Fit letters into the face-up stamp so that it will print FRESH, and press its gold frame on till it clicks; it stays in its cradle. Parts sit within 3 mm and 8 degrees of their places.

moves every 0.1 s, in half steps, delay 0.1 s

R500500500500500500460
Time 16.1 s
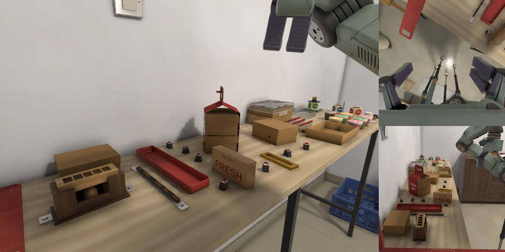C516 R523495301487599494535510593120e576476371

R496504513503496503460
R490512534506488508460
R483524560514478518460e537532525
R477532582524470527460e565532530
R474534593532462530460e580532528
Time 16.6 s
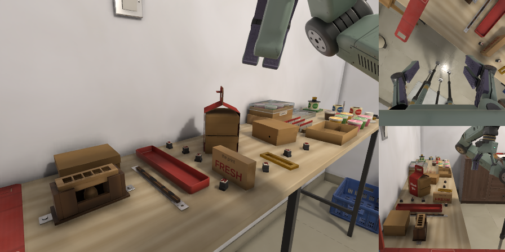C516 R519500314475597502519503598089e584483376

R473536595539458528460e586530522
R472538596548454525460e580536519
R474536593550454519460e578530512
R474536590551456512467e571526505
R473534589553456505500
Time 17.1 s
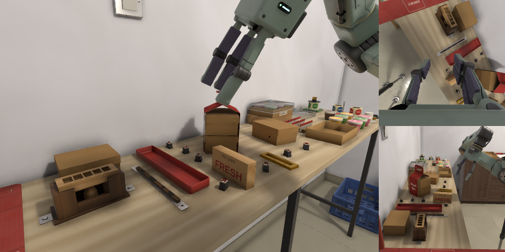C516 R513509337453585523484467593048e601490379

R471534588554456498500
R471536590553456492500
R471536590552456485500
R470534589550456481500
R469534593548456474500
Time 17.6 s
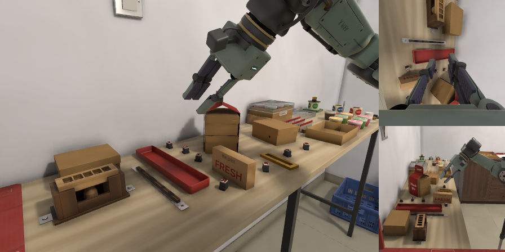C516 R505518361445574540448433553029e612500381

R469534593547456470500
R470534595544456467500
R469534593538458464500
R466536599537456463500
R465536603535454462500
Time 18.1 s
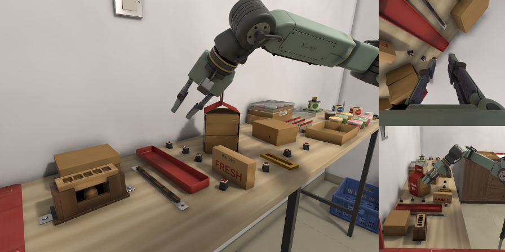C516 R496529390450573547415448492029e613500381

R465538606532454462500e472500504
R464540608529454462500e462504506
R464548608527454465500e461512507
R464554605526458469500
R470558589522466476500
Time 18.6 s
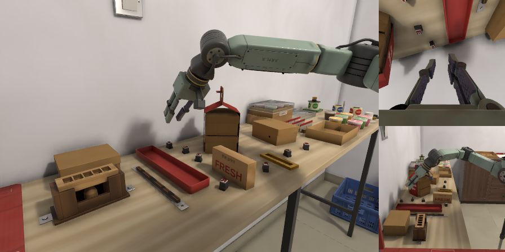C516 R487541419456577547417485446029e603502383

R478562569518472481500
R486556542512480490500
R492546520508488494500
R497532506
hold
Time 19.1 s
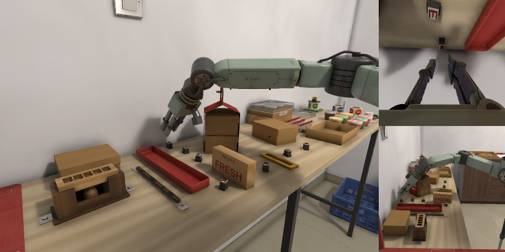C516 R483554430457577547426500433029e599507384

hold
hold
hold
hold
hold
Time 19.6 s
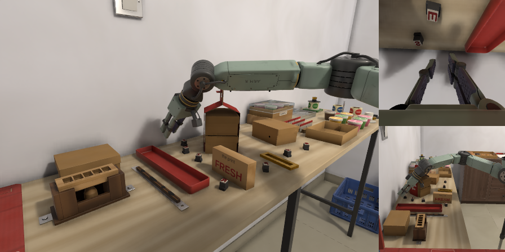C516 R483555429457577547426500433029e599507384

hold
hold
R502510513500498500500
R504522525500496500500
R504530528500496500500
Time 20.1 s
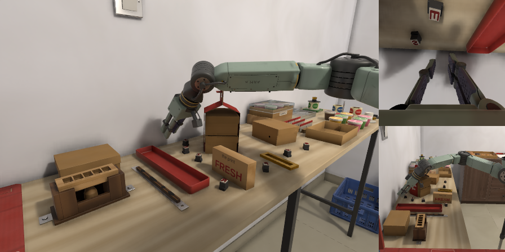C516 R484556431457577547427500432029e599508384

R504530522501496501500
R502532515501496501500
R502536510500496500500
R502532504
R500522500
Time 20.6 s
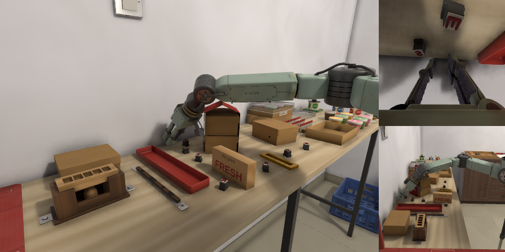C516 R484566436454577545429500429029e599514384

R501514499
hold
R500514500499500499471
hold
hold
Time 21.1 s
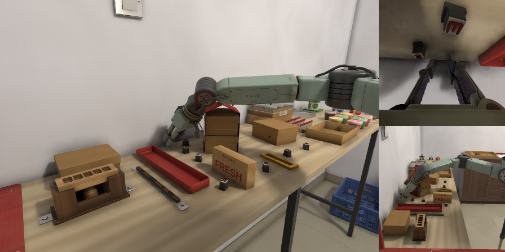C516 R484566436453576545430499429025e600515384

hold
hold
hold
hold
R504510504
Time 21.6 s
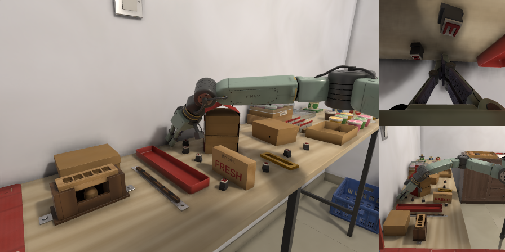C516 R484566435453576545430499429000e600515384

hold
hold
R504496504
R504484504
R501476501
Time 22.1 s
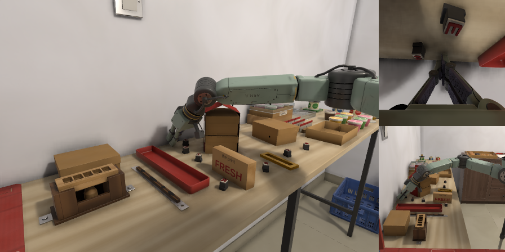C516 R485565436454576545429499429000e600514384

R500476500501500499529
R501480499
R501482499
R501488499
R501494499
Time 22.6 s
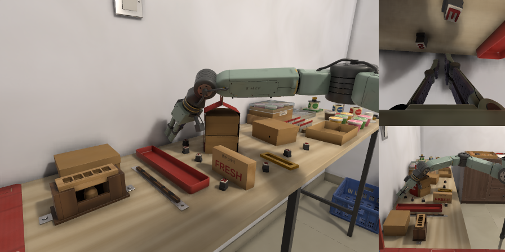C516 R485560436454576546429500429016e600511384

R500498500
hold
hold
R506496500496512499500
R511494500490524496500
R513492501484538494500
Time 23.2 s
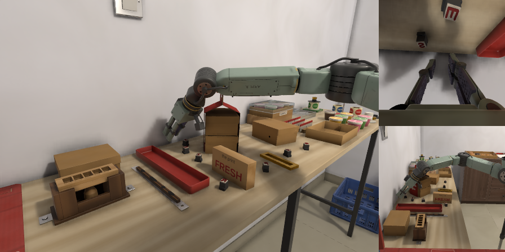C516 R485559436457577546427500432029e599510384

R513492501481548494500e452484496
R514492499483558492500e443486494
R514490499487564491500
R511490500491564492500
R511494500497566492500
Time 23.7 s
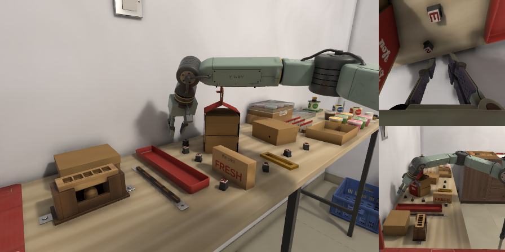C516 R489557436484586548404497474029e586505383

R513494501502568491500
R513494501507564493500
R516496501511564494500
R516498501515560492500
R513502501515552492500
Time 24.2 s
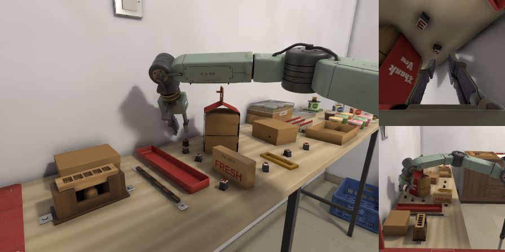C516 R493555436520585548406503535029e566503378

R511506500515542495500
R510508501514532497500
R506510500511522497500
R500506500506510497500
R500502500
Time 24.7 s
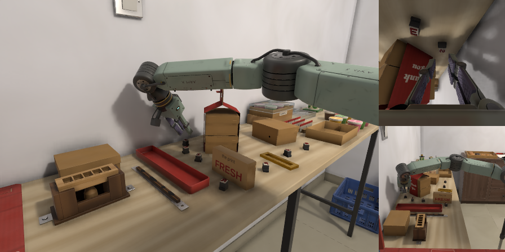C516 R496557436543577547426500567029e552507372

hold
hold
R499516501500498500500
R499532501500496500500
R499534501
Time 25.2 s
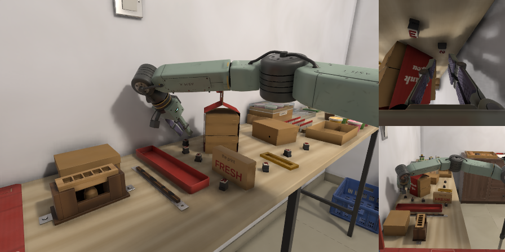C516 R496559436543577548426500567029e553508372

R500524500
R499510499
hold
hold
R500500500500500500471
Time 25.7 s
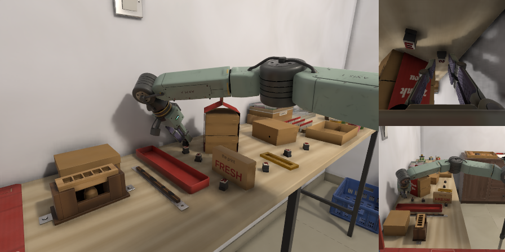C516 R496564436543577548425500566029e553510372

hold
hold
hold
hold
hold
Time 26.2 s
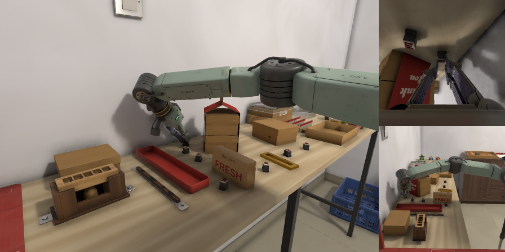C516 R496564436543577548425500566016e553510372

hold
hold
hold
hold
R500478500500502503500
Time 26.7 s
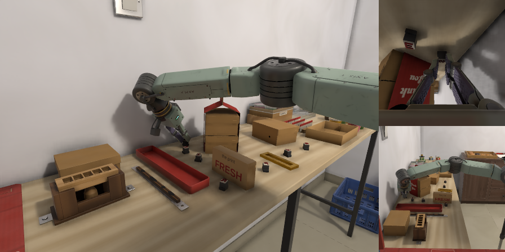C516 R496564436543577548425500566015e553510372

R500454497502504510500
R502438486504512528500
R503436473505520548500
R501444460505524559500e603470535
R499456448506528562500e603492532
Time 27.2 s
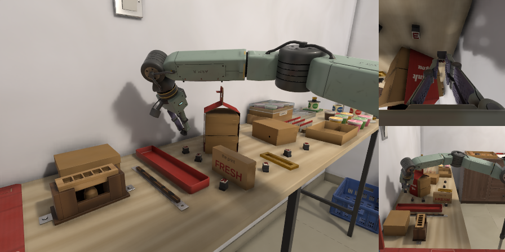C516 R496549431522585548438475574015e569501378

R499470439501532564500e597504527
R497482438497532562500e589516522
R496490436497536562500
R496494439493536558500
R493496437490538558500
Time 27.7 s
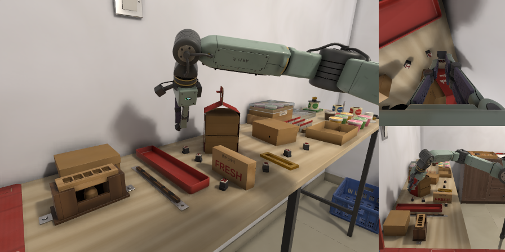C516 R495543415489588547483452586015e589503383

R490496440487540556500
R487496440482542552500
R486496438478544551500
R482496440475544548500
R478494442472544545500
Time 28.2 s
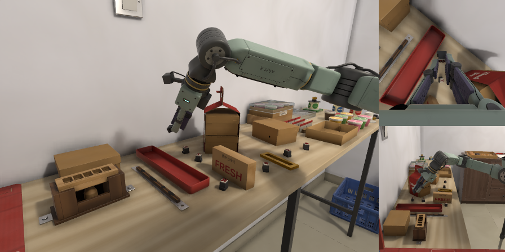C516 R491542397462581544544474586015e600517385

R475494439466546543500e479552500
R473494443463546537500
R469496445462546533500
R466494445459546530500
R465492446456546525500
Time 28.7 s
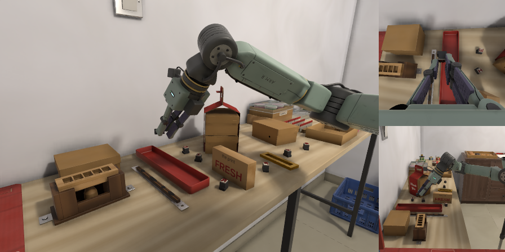C516 R483540381451579536578522559015e591529384

R462492446450546522500
R460494452448544518500
R460494455450542514500
R457492455447542511500
R454492458445542507500
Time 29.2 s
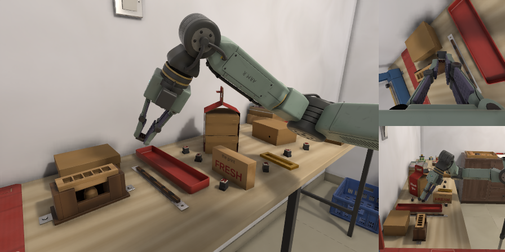C516 R473538368449584519586550510015e579534382

R452494461445540504500
R449494461442538501500
R447494463442536498500
R445494463440534497500
R445496463443532494500
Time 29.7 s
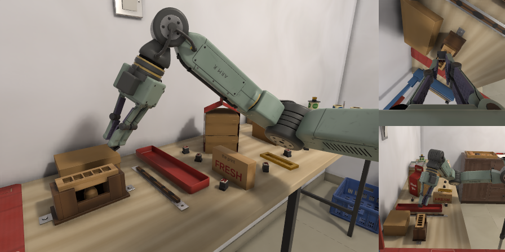C516 R457536357450586486577536448015e560537375

R443498464443530491500
R448506466449526491500
R456516471459520495500e468526473
R471524481473514497500
R487528491486508498500
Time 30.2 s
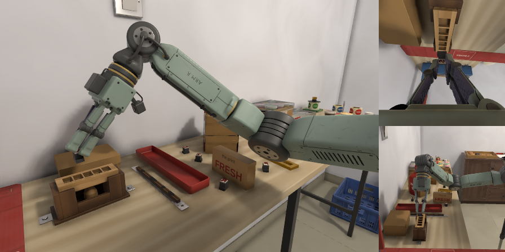C516 R445538349451578462565504424015e550541368

R496518499
hold
R500500500500500500500
hold
hold
R503504503
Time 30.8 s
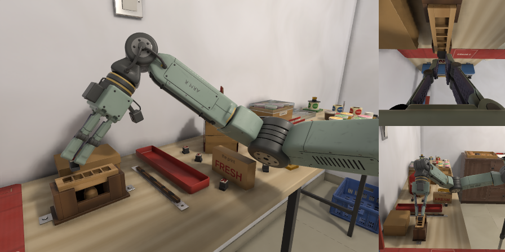C516 R444541348450577460563500422015e550544367

R504508504497500500500
R503510503
R500510500
R500510500
R500510500
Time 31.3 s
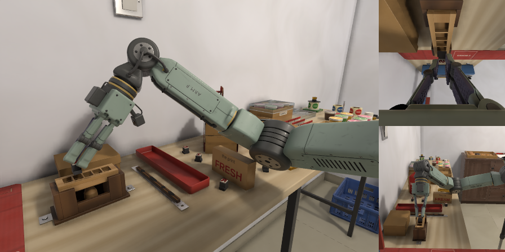C516 R444543349450576459563499422015e551546367

R500512500
R499514499
R499514499
R497512497
hold
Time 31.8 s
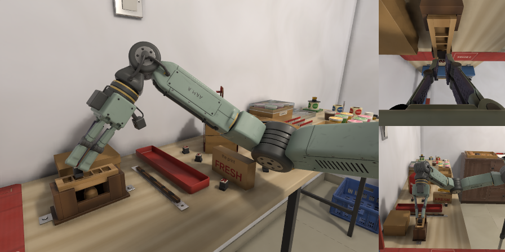C516 R445545349450576459563500422015e551547367

R496512496
R497512497
R497516497
R497520497
R497522497
R496522496500500497500
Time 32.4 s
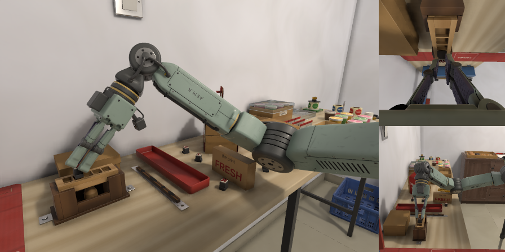C516 R445547349450576459563500422015e552548367

R497502503500500500500
R500496500
hold
hold
hold
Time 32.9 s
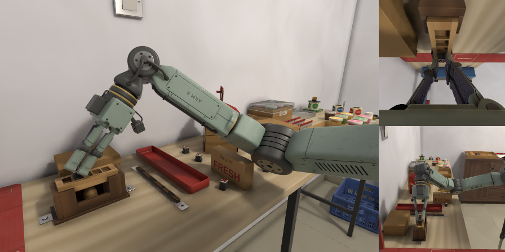C516 R444547349450576459563500422015e552548367

hold
R500502500
R501506501
hold
R500504500
R500502500501502499500
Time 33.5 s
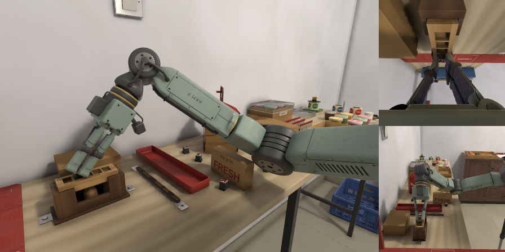C516 R444548349450576459563500422015e552549367

hold
hold
R500504500499500499510
hold
hold
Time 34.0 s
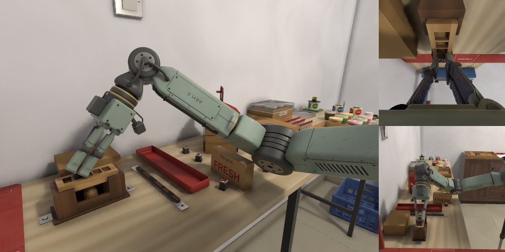C516 R444548349450576460562499422015e552549367

hold
hold
hold
hold
hold
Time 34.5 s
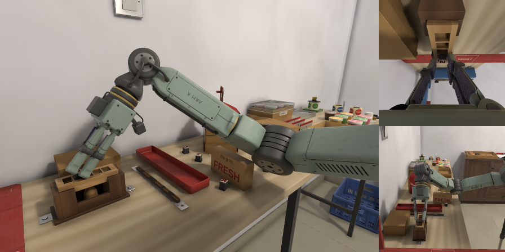C516 R445548349450576459562499422025e552549367

Re506494505
R499500499e518470522
Re528448534
Re533440535
R501500501e533434533
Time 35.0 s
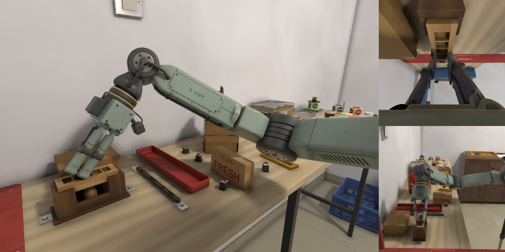C516 R444548349450577460562499422025e557539373

Re531428528
R500500500501498501500e526428521
Re521422516
R501500501500500500500
Re514422505
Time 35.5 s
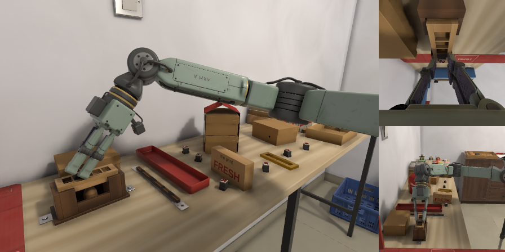C516 R444548349450577460563500422025e563523378

Re516398501
Re508412494
Re502424489
Re499436486
hold
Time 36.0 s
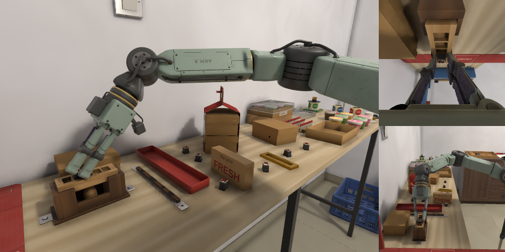C516 R445548349450576459562499422025e566498376

hold
hold
hold
R500478500500500500504
R502456504503500500500
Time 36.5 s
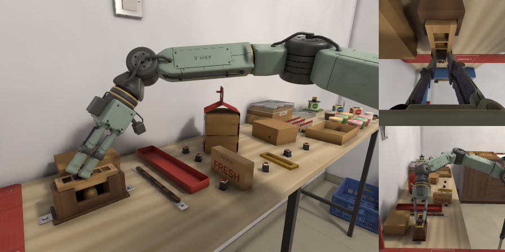C516 R445548349450577459562499422025e565497376

R514448518519496503500
R528456534536494508500
R542472549550490511500e552450499
R551488560561488510500e560476509
R552500564565484508500e559494513
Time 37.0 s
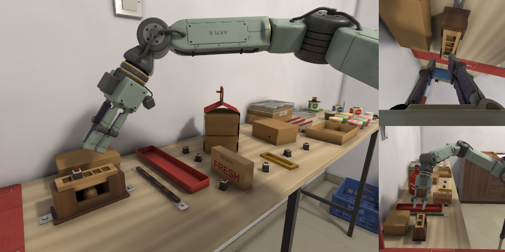C516 R453537359447583486567531432029e576485375

R551504566567480507500e553510516
R552508567567476501500e550524519
R553510570565474497500e548532519
R554512574562470489500e546512509
R559512578560468482500e546506506
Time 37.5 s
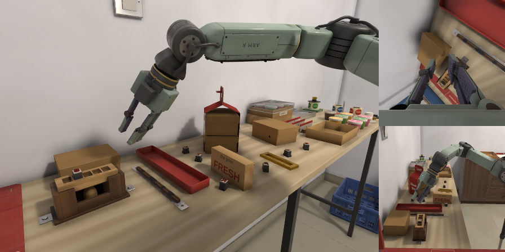C516 R468539378446580524578559480029e591490379

R559510578553466475500e541508505
R559512581547464470500
R560514585545464463500e531496499
R559516584542466457500e523504502
R562522586540468453500e514500499
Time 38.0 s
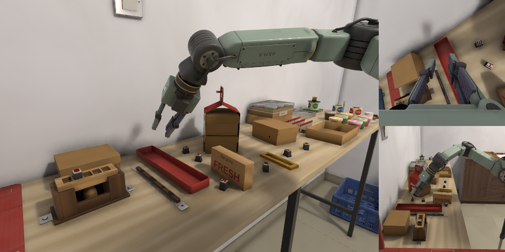C516 R485543401459580544590529531029e600490380

R559530584536472452500e509510502
R551540571532478459500e503516506
R539550555525482466500
R523548532517490478500
R509540511511496488500
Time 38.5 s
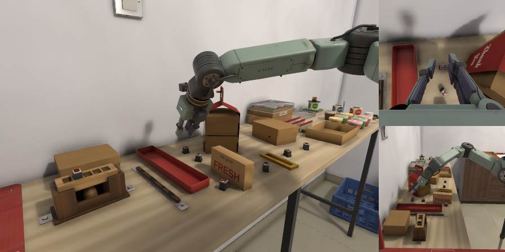C516 R497554418476577559585487551029e601493381

R501524501
hold
R500500500500500500500
hold
R500502500
R497514500
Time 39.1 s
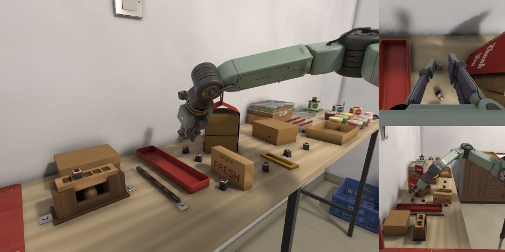C516 R498557418478577560584484551029e600494381

R497528500
R497530500
R499522499
R500512500
hold
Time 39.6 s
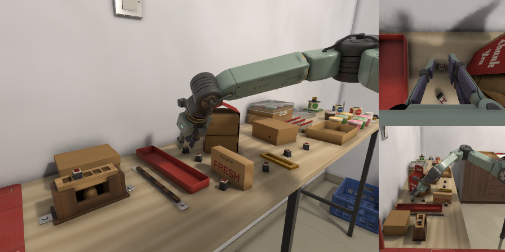C516 R497563418478577560584484551029e599497382

hold
R500500500500500500471
hold
hold
hold
